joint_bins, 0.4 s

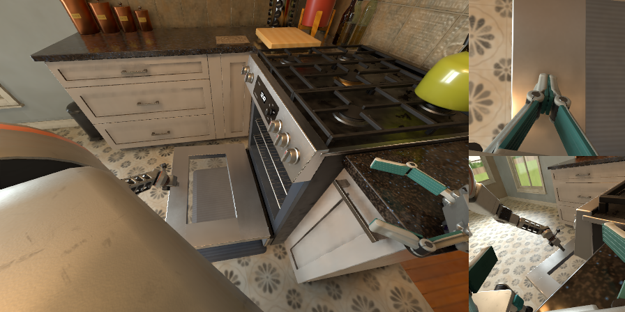R joints 50 41 -26 116 -82 75 -72, 503 -73 948, -10 98 -14, 99 10 -1, 144. L joints 17 43 -19 51 -143 28 19, 456 689 317, 38 22 -90, 57 -82 3, 0. Torso joints 153. Camera 208 48 1229, 54 39 -74, 59 -81 0

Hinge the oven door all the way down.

128 128 128 128 128 128 128 255 128 129 128 128 129 128 127 0 128
